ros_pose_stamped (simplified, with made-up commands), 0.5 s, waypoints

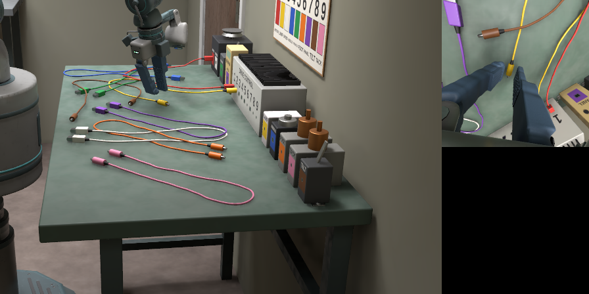R 472 -138 51, 21 11 -97, 87 43 24, 21. Base. Camera -103 -1679 520, 41 84 -36, 90 -43 4
pose: {position: {x: 0.4720, y: -0.1381, z: 0.0507}, orientation: {x: 0.523, y: 0.844, z: 0.103, w: 0.063}}
gripper: {position: 0.0215}
base: {forward: 0.0000, left: 0.0000, turn_left: 0.000}

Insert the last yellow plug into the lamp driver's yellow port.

pose: {position: {x: 0.4744, y: -0.1352, z: 0.0112}, orientation: {x: 0.523, y: 0.843, z: 0.104, w: 0.065}}
base: {forward: 0.0001, left: -0.0001, turn_left: 0.000}
